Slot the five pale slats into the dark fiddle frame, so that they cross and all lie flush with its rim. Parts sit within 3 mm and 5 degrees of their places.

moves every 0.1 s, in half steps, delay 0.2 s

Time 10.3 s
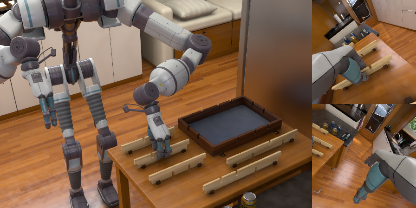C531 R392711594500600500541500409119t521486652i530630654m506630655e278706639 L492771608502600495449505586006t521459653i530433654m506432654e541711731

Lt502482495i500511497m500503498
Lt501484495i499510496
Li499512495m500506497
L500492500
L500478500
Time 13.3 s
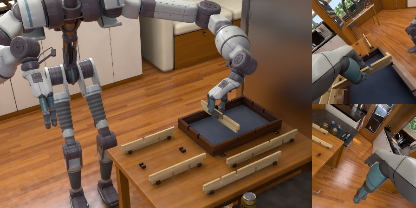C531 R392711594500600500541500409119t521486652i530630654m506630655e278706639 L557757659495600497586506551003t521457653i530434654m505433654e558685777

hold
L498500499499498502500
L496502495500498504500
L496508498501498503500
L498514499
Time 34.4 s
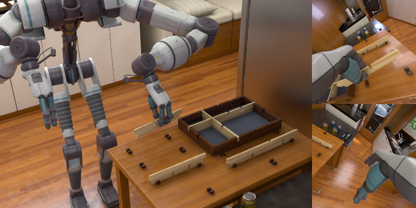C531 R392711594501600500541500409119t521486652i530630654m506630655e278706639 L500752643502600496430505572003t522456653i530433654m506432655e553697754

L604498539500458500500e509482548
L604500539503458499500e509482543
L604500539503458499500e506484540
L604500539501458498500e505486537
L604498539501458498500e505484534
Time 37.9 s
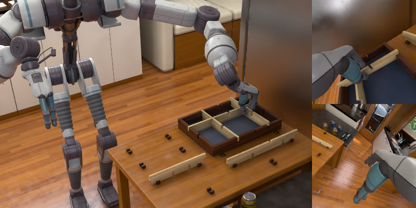C531 R392711594500600500541500409119t521486652i530630654m506630655e278706639 L595767679503600502414504449003t522456653i530433654m506432655e557691776

L500506500
L500514500
L500518500
L500516500
L500510500
L500506500
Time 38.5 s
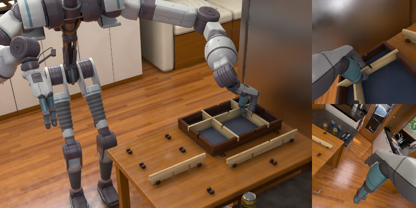C531 R392711594500600500541500409119t521486652i530630654m506630655e278706639 L595770679503600502414504449003t522456653i530433654m506432655e556693776

hold
L500502500
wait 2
L500498500t501492498i499505499m500503499
L500494500t499500500i500501500m500501500
L500492500t500501500i500499500m500499500
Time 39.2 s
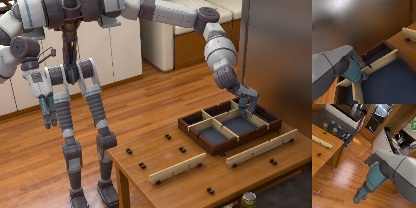C531 R392711594500600500541500409119t521486652i530630654m506630655e278706639 L595771679503600502414504449003t522456653i530433654m506432655e556693776

L500488500
L500478500t500500499i500499499m500499499
L499464497500502500500t500501500i500499500m500498500e504482502
L500448484500512500500t500505500i500494500m500495500e505476503
L502440467499524502500t500509500i500487500m500489500e505478498
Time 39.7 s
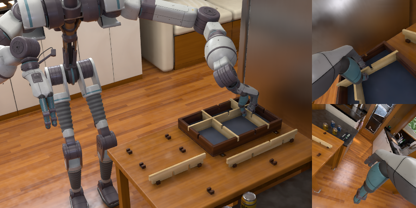C531 R392711594500600500541500409119t521486652i530630654m506630655e278706639 L595767679503600502414504449007t522458653i530431654m506431654e557691776

L502452445501538503500t500510500i500486500m500488500e503486490
L504468425499552502500t500506500i500491500e502490483
L505484410499562502500
L505492405497568501500t500499500
L505496401496570498500
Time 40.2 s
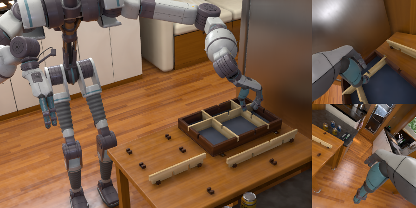C531 R392711594500600500541500409119t521486652i530630654m506630655e278706639 L596755666502600502402503478030t521468653i530417654m506418655e557688773

L503500400496570498500
L503500400496570500500e500500470
L505500401496570500500e499498468
L505502401496570500500
L507506402496568498500
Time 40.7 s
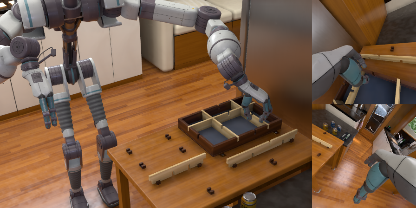C531 R392711594500600500541500409119t521486652i530630654m506630655e278706639 L597754640503600499408503540029t521467653i530417654m506417655e557688765

L505508410496562498500
L505508423496554498500
L504506446496540500500
L503506465496526500500
L501504485
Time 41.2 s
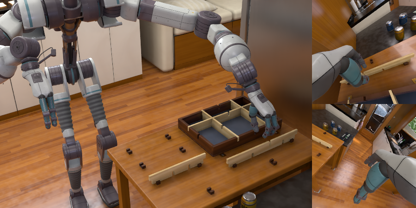C531 R392711594500600500541500409119t521486652i530630654m506630655e278706639 L598755617503600497443504582029t521467653i530417654m506417655e555691751

hold
hold
L498524499i500501500m500502499e499504497
L497548496t500496500i500504500m500506499e495512493
L497562496m500505500e492520489
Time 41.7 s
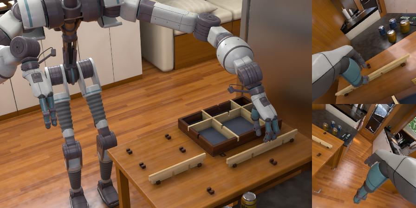C531 R392711594500600500541500409119t521486652i530630654m506630655e278706639 L598756614503600495449506586029t521467653i530417654m506417655e554692750

L501556498i500504500m500504500
L502544501t500497500i500505500m500504500
L499530502t500497500m500505500
L500514500i500505500
L500506500t500497500i500505500m500504500
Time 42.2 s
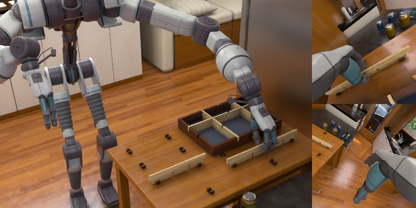C531 R392711594500600500541500409119t521486652i530630654m506630655e278706639 L598770614502600495449505586018t522462653i530423655m506424654e552696748

Lt500497500i500505500m500505500
L498502499t500497500i500505500
Lt500497500i500505500m500505500
Lt499497500i500505500m500505500
Lt500501500i500502500m499500500
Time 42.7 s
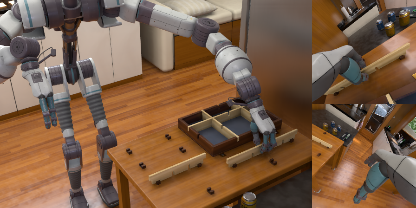C531 R392711594500600500541500409119t521486652i530630654m506630655e278706639 L598771613502600495449506586008t522458653i530429655m506430654e552697748

Lt500494498i499503498m500501498
L502498501t501487496i499506497m500502498
L502486501t502483495i499509496m501505498
L500468500t502485495
L498444499i500510497m500506498
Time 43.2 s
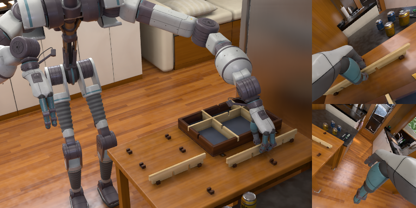C531 R392711594500600500541500409119t521486652i530630654m506630655e278706639 L598771614502600495449505586004t522456652i529432654m506432654e552696748

L499430502i500510496
L492430514t501486496m500506497
L482444534e517468545
L469462554
L459476573
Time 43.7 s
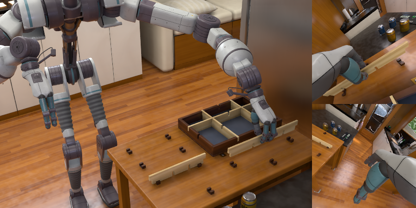C531 R392711594501600500541500409119t521486652i530630654m506630655e278706639 L597756615503600495449506586003t522456652i530433654m506432654e555690754

L450490586
L446494593
L442504596
L443510594e501468596
L450518586e498468580
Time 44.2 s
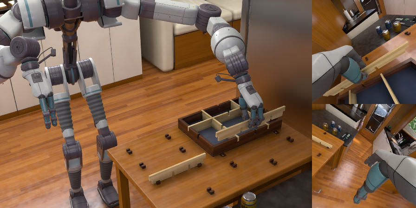C531 R392711594501600500541500409119t521486652i530630654m506630655e278706639 L585752636503600495449506586003t522456653i530433654m506433654e558685779

L457522572
L468520551
L479516534
L492508516
hold
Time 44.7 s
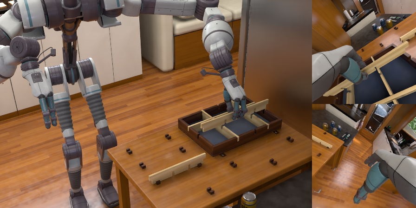C531 R392711594501600500541500409119t521486652i530630654m506630655e278706639 L574756655503600495449506586003t522456653i530433654m506433654e557679794

hold
L500500500
L500500500500502500500
L498502499502504496500
L497504496503504495500
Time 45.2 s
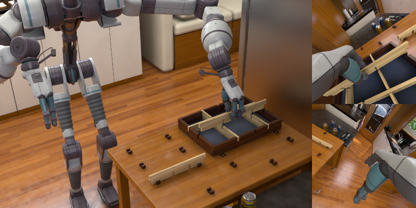C531 R392711594500600500541500409119t521486652i530630654m506630655e278706639 L573757656502600495449506586003t522456653i530433654m506433654e557679795

L497508496
L499514497
L500522500
L500528500
L500528500
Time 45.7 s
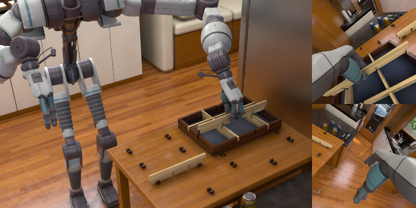C531 R392711594500600500541500409119t521486652i530630654m506630655e278706639 L573760655505600496451506587003t522456653i530433654m506433654e557680793

L500524500
L499516502
L499510502
L500508500
L500508500
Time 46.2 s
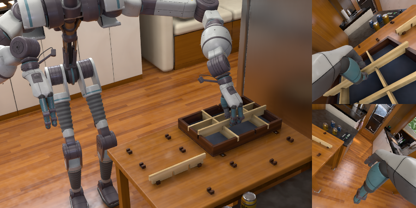C531 R392711594500600500541500409119t521486652i530630654m506630655e278706639 L573765655505600496451506587003t522456653i530433654m506433654e557682792

L500508500
L500502500
hold
hold
hold
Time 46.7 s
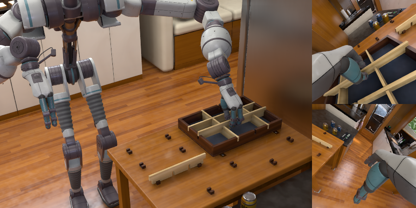C531 R392711594500600500541500409119t521486652i530630654m506630655e278706639 L573767655505600496451506587003t522456653i530433654m506433654e557683792

L500508500
L500516500503500499500
L500518500
L498514499
L498510499
L500506500
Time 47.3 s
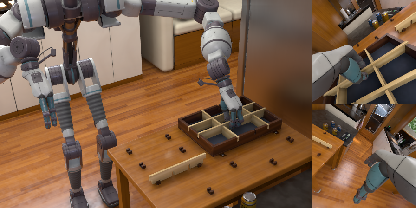C531 R392711594500600500541500409119t521486652i530630654m506630655e278706639 L573769655505600497451505587003t522456653i530433654m506433654e557684791

hold
L500502500
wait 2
L500500500t500493498i500505499m500503499
L500496500t501500500i500501500m500501500
L500492500t500501500i500499500m500499500
L500488500
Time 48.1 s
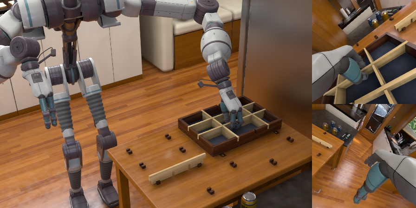C531 R392711594500600500541500409119t521486652i530630654m506630655e278706639 L573770655505600497451505587003t522456653i530432655m506432654e557684791

L500476500t500500499i500499499m500499499
L498464499t500501500i500499500m500498500
L489448487t500505500i500494500m500495500
L477442472t500509500i500489500m500489500
L460452452t500510500i500488500m500488500e505500464
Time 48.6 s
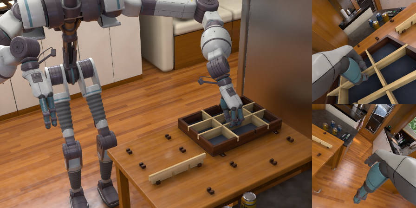C531 R392711594500600500541500409119t521486652i530630654m506630655e278706639 L573766655505600497451505587007t522458653i530431654m506431654e557683792

L446472440499500502500t500506500m500491500
L436484428t500502500
L433490421i500498500m500498500
L430496420
L430498420e493528415
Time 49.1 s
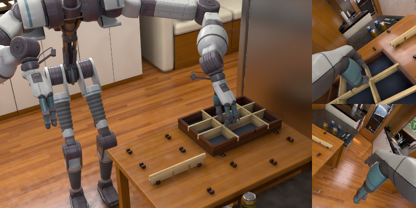C531 R392711594500600500541500409119t521486652i530630654m506630655e278706639 L560755641504600497451505587030t522468653i530418654m506417654e558687778

L430500420499498502500e490526416
L431500420e487526414
L430502422e482528414
L430500420498500499500e478526414
L430500420e474524412
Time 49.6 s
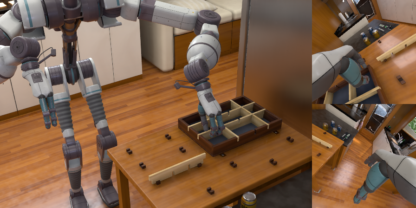C531 R392711594500600500541500409119t521486652i530630654m506630655e278706639 L541755620503600497450505586031t522468653i530417654m506417654e554694755

L429500421e470522412
L429502421499500502500e467520412
L430502422e464518415
L437508430e463518424
L449506439e467514435
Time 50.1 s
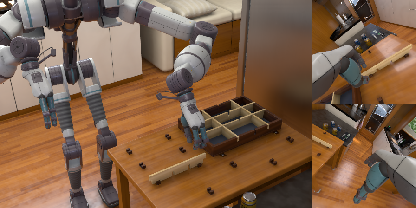C531 R392711594500600500541500409119t521486652i530630654m506630655e278706639 L523755599502600496450505586031t522468653i530417654m506417654e546700732

L463506455498498499500e474510455
L476504473
L488500489
hold
L500500500
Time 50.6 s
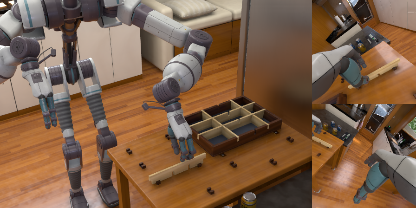C531 R392711594500600500541500409119t521486652i530630654m506630655e278706639 L512756587503600496449505586031t522468653i530417654m506417654e540702721

hold
L500504500t500499500i500501500m500501500
L500522500t500496500i500504500m500505500
L501544498499502502500
L501556498i500504500m500505500
